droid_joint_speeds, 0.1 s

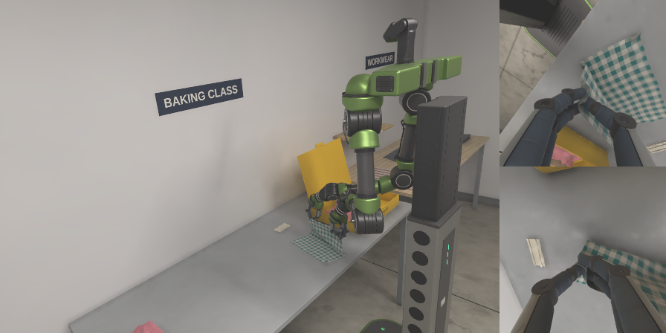R joints -33 0 83 -39 -35 -130, 526 1 112, 29 6 -96, -95 -10 -29, 0, tips 0 -3 145, 12 2 147, -12 6 147. L joints -48 -22 108 -36 -77 -83, 302 51 111, 6 -19 -98, 77 63 -8, 0, tips 0 5 145, 12 -3 147, -12 -2 147. Torso joints 819. Base. Camera -569 1332 1040, 73 -61 -32, -66 -74 -10

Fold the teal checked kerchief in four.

[0.20, -0.14, 0.12, 0.19, 0.14, -0.26, 1.00, 0.000, 0.000, 0.000, 0.000, 0.000, 0.000, 0.000, 0.000, 0.000, -0.28, 0.15, -0.14, -0.02, -0.17, 0.22, 1.00, 0.000, 0.000, 0.000, 0.000, 0.000, 0.000, 0.000, 0.000, 0.000, 0.000, 0.000, 0.000, 0.00]
